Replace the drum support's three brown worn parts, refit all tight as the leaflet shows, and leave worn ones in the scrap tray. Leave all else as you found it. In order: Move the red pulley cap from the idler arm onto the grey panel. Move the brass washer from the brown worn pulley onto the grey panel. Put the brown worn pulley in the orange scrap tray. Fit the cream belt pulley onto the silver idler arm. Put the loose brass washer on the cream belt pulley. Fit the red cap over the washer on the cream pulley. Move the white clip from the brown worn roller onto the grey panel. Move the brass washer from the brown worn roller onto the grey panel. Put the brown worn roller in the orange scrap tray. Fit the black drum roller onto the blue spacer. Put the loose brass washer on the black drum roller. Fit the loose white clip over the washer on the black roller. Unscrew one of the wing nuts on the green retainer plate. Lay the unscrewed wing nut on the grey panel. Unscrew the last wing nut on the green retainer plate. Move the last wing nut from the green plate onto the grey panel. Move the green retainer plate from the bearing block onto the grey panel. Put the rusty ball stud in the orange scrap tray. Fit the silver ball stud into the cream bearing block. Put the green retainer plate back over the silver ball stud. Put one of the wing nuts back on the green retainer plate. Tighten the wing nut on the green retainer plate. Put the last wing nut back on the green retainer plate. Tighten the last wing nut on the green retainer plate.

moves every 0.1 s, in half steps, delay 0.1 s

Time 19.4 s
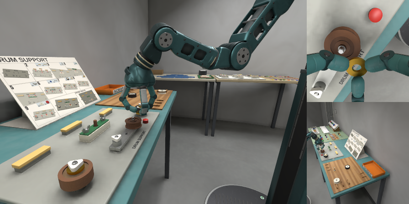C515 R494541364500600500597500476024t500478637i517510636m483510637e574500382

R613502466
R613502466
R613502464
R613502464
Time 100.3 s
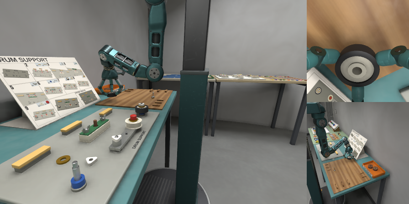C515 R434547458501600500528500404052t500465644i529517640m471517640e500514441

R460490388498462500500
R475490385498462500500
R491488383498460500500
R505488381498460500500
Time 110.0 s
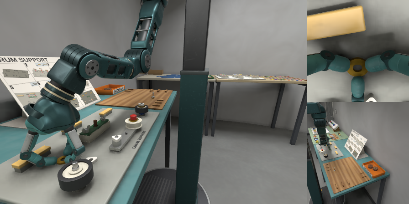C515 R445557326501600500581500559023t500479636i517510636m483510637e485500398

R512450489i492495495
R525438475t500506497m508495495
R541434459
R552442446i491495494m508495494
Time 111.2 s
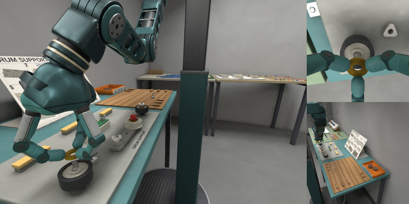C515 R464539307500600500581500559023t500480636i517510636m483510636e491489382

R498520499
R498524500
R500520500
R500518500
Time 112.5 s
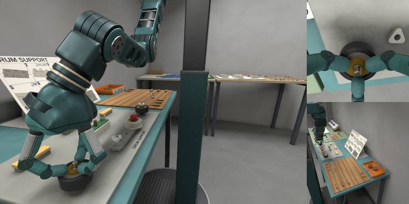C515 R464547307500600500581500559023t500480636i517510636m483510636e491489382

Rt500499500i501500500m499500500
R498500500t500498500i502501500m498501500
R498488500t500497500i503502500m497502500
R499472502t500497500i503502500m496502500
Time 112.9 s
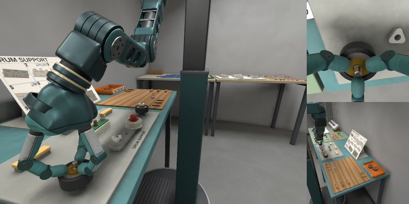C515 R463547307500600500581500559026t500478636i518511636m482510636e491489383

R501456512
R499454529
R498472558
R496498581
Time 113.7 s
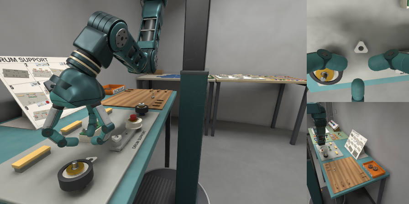C515 R463545324500600499581500559032t500476636i521512636m479512636e492501398

R500524500500498502500
R500510500
R500500500500500500500
hold
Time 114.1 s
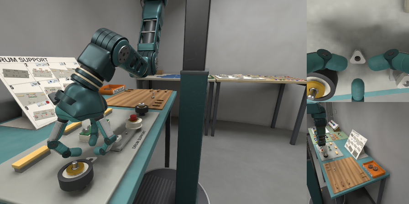C515 R463550324500600500580500560032t500476636i521512636m479512636e492502399

R500502500
R502516500
R502530500
R500530500
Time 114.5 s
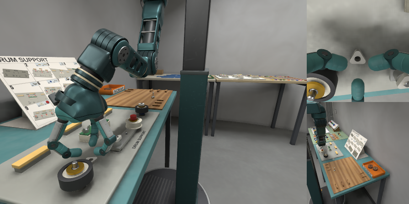C515 R463552324500600500581500559032t500476636i521512636m479512636e492502399

R500520500
R500514500
R500516502
hold
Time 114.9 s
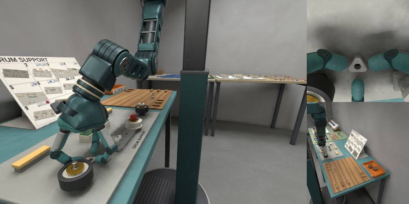C515 R463556324500600500581500559032t500476636i521512636m479512636e493502399

R500504500
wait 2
Rt500504500i498499500m502499500
Rt500506500i496498500m504498500
hold
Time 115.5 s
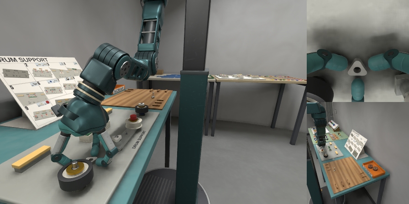C515 R463557324500600500581500559029t500478636i520512636m480512636e493502399

Rt500504500i496498500m504498500
Rt500503500i496498500m504498500
Rt500503500i496498500m504498500
Rt500503500i496498500m504498500
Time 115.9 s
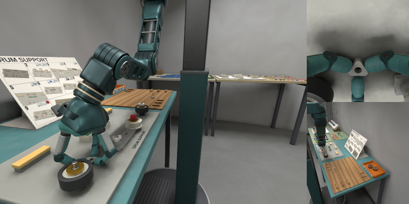C515 R463557324500600500581500559018t500484636i515509637m485509636e493502399

Rt500499500i499500500m504498500
Rt500507494i488493491m511493491
Rt500516487i478487479m522488479
R500498500t500519485i476486476m523487476
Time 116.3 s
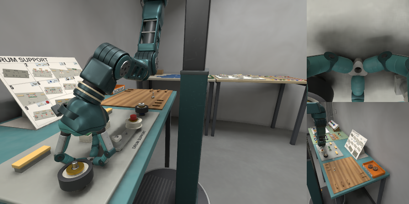C515 R463557324500600500581500559014t500484635i514508636m487507636e493502399

R500482500t500517487i477487478m521488479
R500462500
R499432496
R499416488500498500500
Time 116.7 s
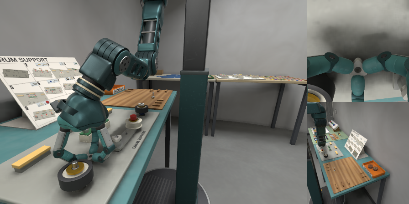C515 R463552324500600500581500559014t500485635i514508636m487507636e492501398

R503430454500486500500t500518486i476486477m523487478
R505460420502476500500t500519485i475485475m524486476
R504484419502476500500
R503494437500482500500t500520484i474484473m525485474
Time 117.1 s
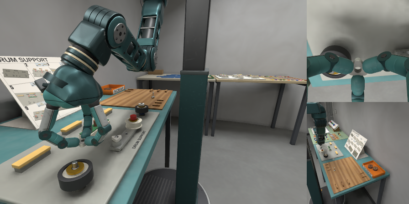C515 R463540313500600500574500568014t500485635i514508636m487507636e490493387

R502500468498490500500t500522481i472483468m527484470
R501498489
hold
hold
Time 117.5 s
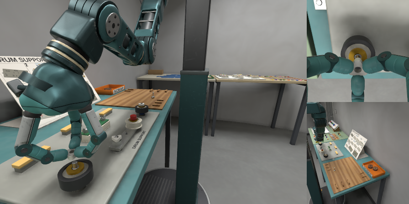C515 R464539307500600500569500572014t500485636i514508636m487507636e490490384

R500512500
R501522498
R502522500
R500514500
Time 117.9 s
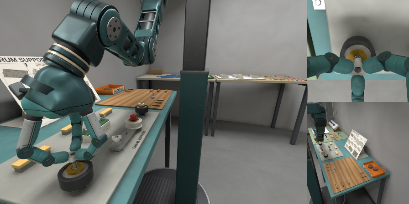C515 R464542307500600500569500572014t500485636i514508636m487507636e490491384

R500510502
R500510500
R500512500
R500512500
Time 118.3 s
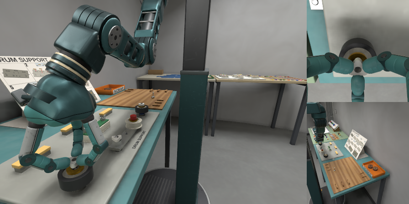C515 R464544307500600500569500572014t500485636i514508636m487507636e490491384

R500508500
hold
hold
R500510500
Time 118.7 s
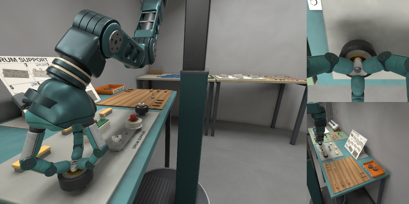C515 R464545307500600500569500572014t500485635i514508636m487507636e490491384

R500516500
R500522500
R500528500
R500534500
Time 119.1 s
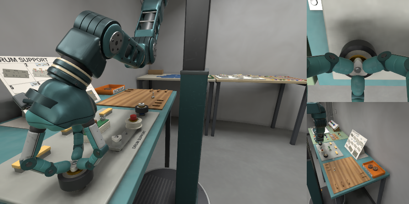C515 R464546307499600499569501572014t500485635i514508636m487508635e490491384

R500538500
R500538500
R500536500i472484470
R500526500
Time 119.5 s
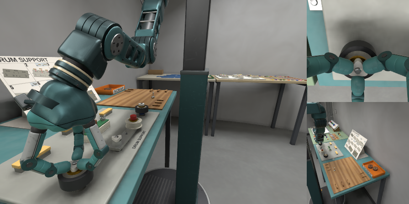C515 R464546307499600498569502572015t500485634i514508635m487508635e490491384

R500512500
R500504500
R500496500
hold
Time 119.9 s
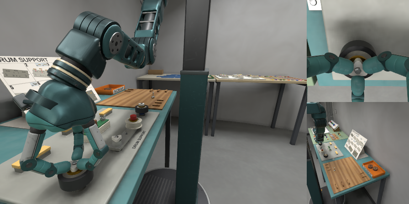C515 R464546307500600500569500572014t500485635i514508636m487507635e490491385

hold
Rt500517487i477487478m522487479
Rt500506496i491495494m509495494
Rt500499500i500500501m500500501
Rt500498500i501501500m499501500
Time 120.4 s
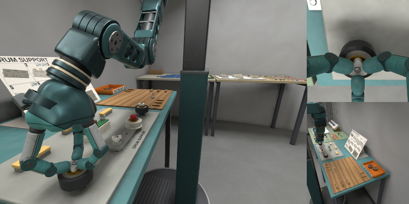C515 R464546307500600500569500572014t500484635i514508636m487507636e490491385

Rt500498500i502501500m498501500
R500500500t500497500i502501499m498501499
R500494500t500494500i505503500m495503500
R500486500t500495501m494503500
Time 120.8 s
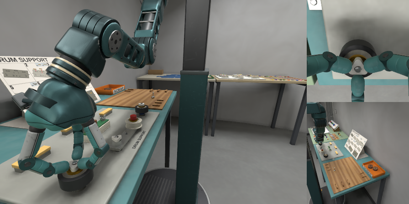C515 R464545307500600500569500572021t500481635i517510636m485509636e490491385

R500480500
R500480500
R500486500
hold
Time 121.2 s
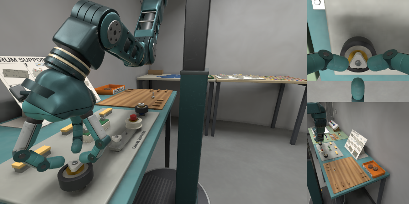C515 R464541307500600500569500572029t500477636i520511637m480512636e490491384

hold
hold
R500496502
R500484502e500484500
R500468502e500466500
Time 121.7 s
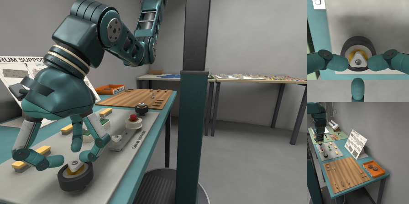C515 R464541307500600500569500572029t500477636i520512637m480512636e490490384

R500452500e500452498
R500444500e500452498
R500444500e500454498
R500454500e500456498
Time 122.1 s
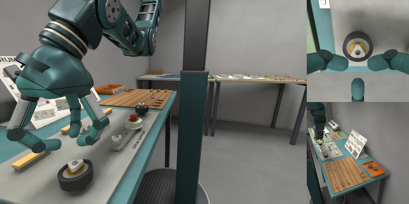C515 R464530307500600500569500572029t500477636i520512637m480512636e490480384

R500460500e500456500
R500462500e500456500
R500472500e500460502
hold
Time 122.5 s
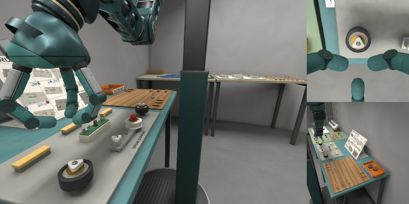C515 R464522307500600500569500572029t500477636i520512637m480512636e490471384

hold
hold
hold
hold
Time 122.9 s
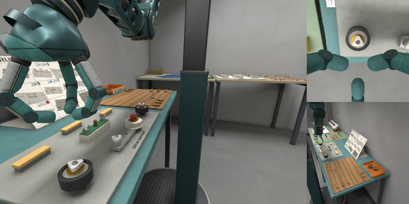C515 R464521307500600500569500572029t500477636i520512637m480512636e490471384

R498502509500506500500t500496500i503502500m497502500
R494506518500514500500t500494500i505503500m495503500
R490512527500526500500t500494500i505503500
R488516534500534500500
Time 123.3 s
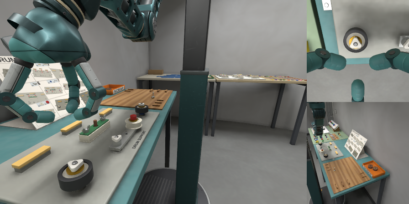C515 R463523310500600500576500565039t500472636i524514637m476514636e490472386

R487520540500538500500
R486518543500538500500
R486520543502540500500
R485518541502540500500
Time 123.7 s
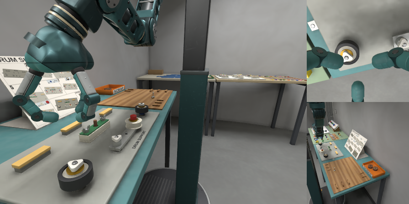C515 R460527319500600500591500542042t500470636i525515637m475514636e491476390

R485520541500540500500
R485520541500540500500
R486520543500540500500
R486518543502538500500
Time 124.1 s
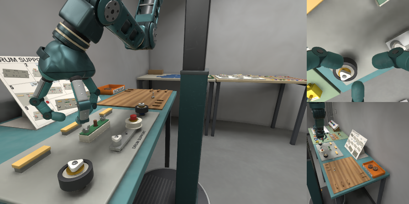C515 R457531327500600499599500514042t500470636i525515637m475514636e491478394

R486520543502538500500
R486520543502540500500
R485520541500540500500
R485518541500540500500
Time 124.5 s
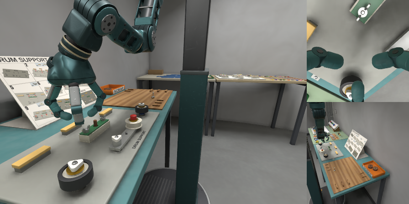C515 R454535336501600500599499486042t500470636i525515637m475514636e490480397

R486520543500540500500
R486520543502540500500
R485520541502538501500
R489518538502536501500
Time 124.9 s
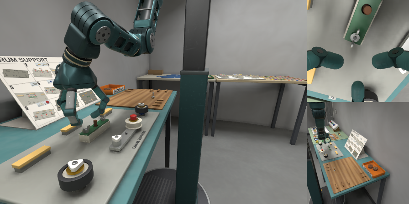C515 R451539345500600500591500458042t500470636i525515637m475514636e488481400

R491514531500528500500
R493508520500520500500
R495504512500510500500
hold
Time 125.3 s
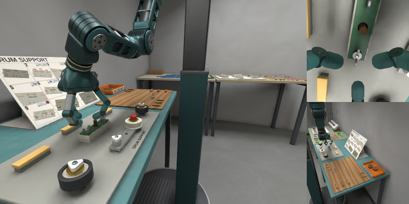C515 R449541349500600500583500445042t500470636i525515637m475514636e488482401

hold
hold
R501514498
R501526498
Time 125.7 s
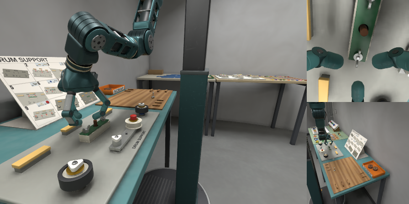C515 R449542349500600500583500445042t500470636i525515637m475514636e488482401

R502530500
R500524500
R500520500
R499516496
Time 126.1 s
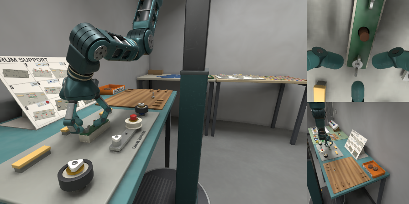C515 R449548349500600500583500445042t500470636i525515637m475514636e487482401

R498510476
R496502460
R487498483
R478500520
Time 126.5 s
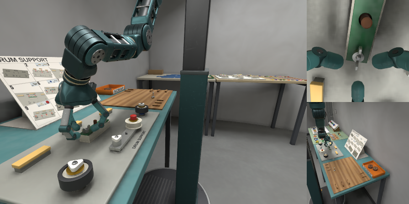C515 R448549344500600500583500445042t500470636i525515637m475514636e486478395

R477502547
R482498550
R509498535
R536500514
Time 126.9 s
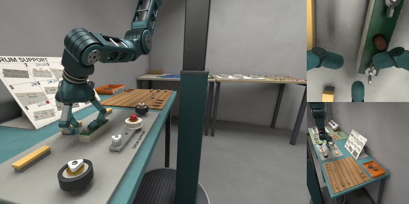C515 R446548353500600500583500445042t500470636i526515637m475514636e486483403

R555502497
R551500489
R525500477
R493500465
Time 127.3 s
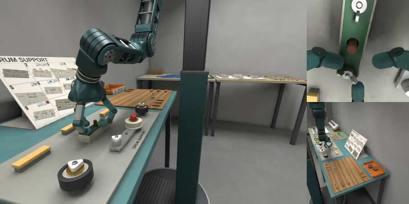C515 R454549350500600500583500445042t500470636i526515637m475515636e490484403

R472498455
R465498459
R466498486
R470500522t500501500
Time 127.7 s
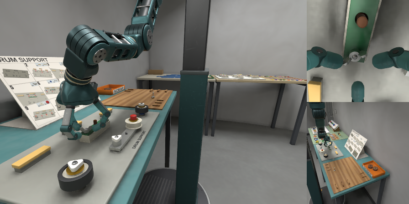C515 R448548344500600500583500445042t500470636i526515637m475515636e486478395

R477500547
R484498551
R508500539
R535500516
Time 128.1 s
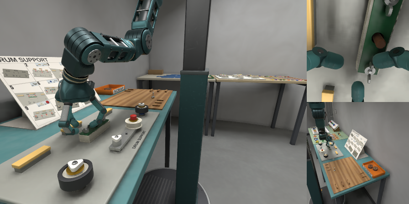C515 R446548353500600500583500445042t500471636i526515637m475515636e486483403

R553502497
R553502489
R527500475
R495498464
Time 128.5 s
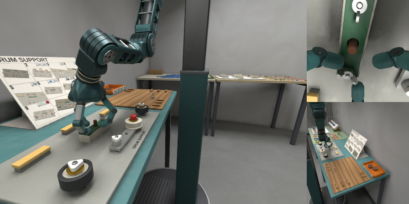C515 R454549351500600500583500445042t500471636i526515637m475515636e490484403

R470498456
R465500459
R464498486
R470500522
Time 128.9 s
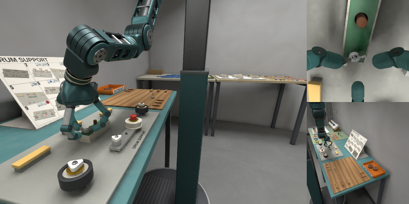C515 R448548344500600500583500445042t500471637i526515637m475515636e486478395

R477500547
R484498551
R508500539
R534500514
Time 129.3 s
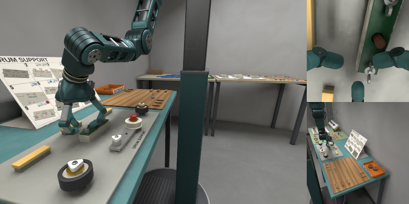C515 R446548353500600500583500445042t500471637i526515637m475515636e486483403

R550500496
R551500489
R527500477
R495500464
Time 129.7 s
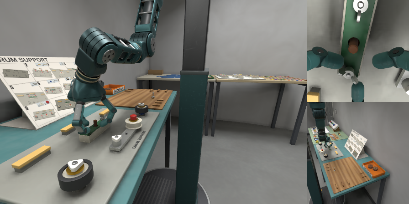C515 R454549351500600500583500445042t500471636i526515637m475515636e490484403

R472498455
R465498459
R464500486
R471500517
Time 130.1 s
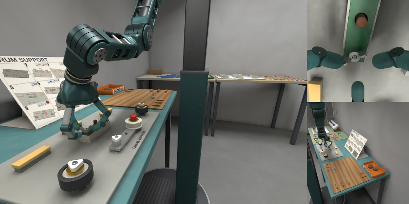C515 R448548344500600500583500445042t500471637i526515637m475515636e486478395

R486500528
hold
hold
R499500502
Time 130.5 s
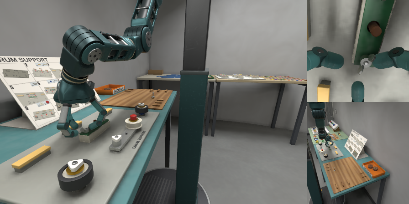C515 R447548348500600500583500445042t500471637i526515637m475515636e486480398

hold
hold
R489500521i499499499
R487500538
